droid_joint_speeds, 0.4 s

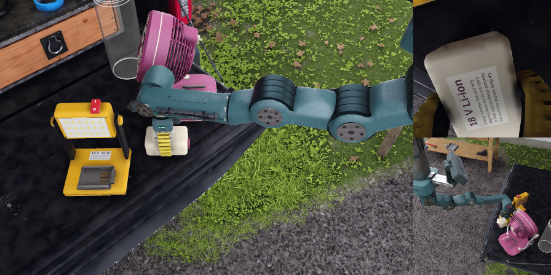R joints -33 53 22 8 0 -83 164, 507 263 36, 0 0 -100, 76 -65 0, 72. Torso joints 345. Base. Camera -96 629 929, 47 -40 -78, -67 -75 -1

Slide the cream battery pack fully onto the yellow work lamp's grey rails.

[-0.06, -0.65, 0.46, 0.53, 0.00, -0.33, -0.77, 0.33, 0.015, 0.000, 0.000, 0.000]
